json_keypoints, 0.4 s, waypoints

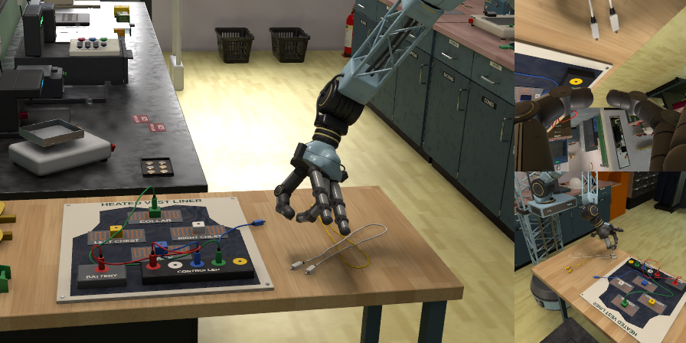R 754 33 978, 44 39 -81, -45 88 18, 15, tips 0 -21 158, 30 123 159, 0 18 160, -30 125 157. Base. Camera 1180 1562 1701, -20 -91 -36, -98 20 4
{"arm": {"points": [701.4, -14.6, 1075.1, 762.2, 17.0, 975.1, 746.4, 48.0, 981.5], "thumb": [0.0, -20.8, 157.5], "index": [30.3, 122.9, 158.7], "middle": [0.0, 17.9, 160.0], "ring": [-30.3, 124.7, 157.0]}, "base": [0.0, 0.0, 0.000]}

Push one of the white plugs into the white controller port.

{"arm": {"points": [687.0, -10.1, 1017.3, 748.0, 18.3, 916.4, 729.0, 48.3, 919.6], "thumb": [0.0, -21.4, 158.1], "index": [30.3, 125.3, 156.3], "middle": [0.0, 17.8, 160.1], "ring": [-30.3, 124.9, 156.9]}}
